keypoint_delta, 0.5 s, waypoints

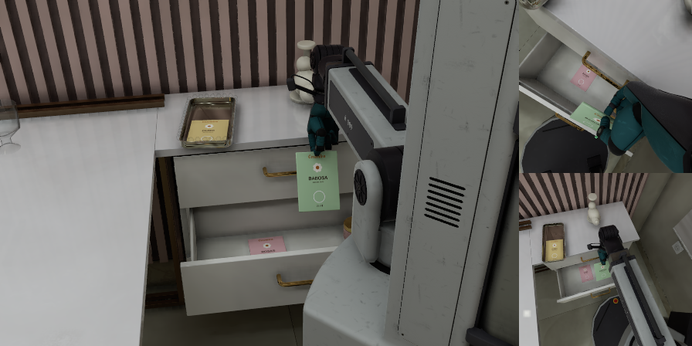R 114 683 1180, -2 72 -69, -7 69 72, 0, tips 18 39 104, 20 54 103, 7 32 74, -8 28 67, -17 31 58. Camera 1011, -2 52 85, 100 3 0

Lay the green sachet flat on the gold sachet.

R406429533498499498500499497t501506497i501496497m500501497r500501495l500501499
